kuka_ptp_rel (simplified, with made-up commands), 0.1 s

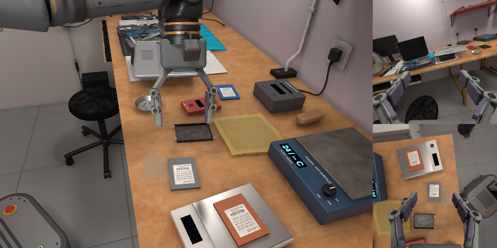R joints 12 35 73 18 -99 -58, 413 -517 160, -23 -25 -94, -74 68 0, 82. L joints -22 32 75 150 -54 37, 430 295 177, 79 -61 -7, -61 -76 -21, 106. Torso joints 810. Camera 102 -772 455, 62 49 -61, 64 -77 3

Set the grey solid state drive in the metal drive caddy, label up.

R: PTP_REL {A1 0.08, A2 -0.27, A3 -0.58, A4 -0.28, A5 0.50, A6 -0.10}
L: PTP_REL {A1 0.50, A2 -0.42, A3 -0.96, A4 -0.36, A5 -0.52, A6 -0.22}
SET_torso({t1 -9.2})
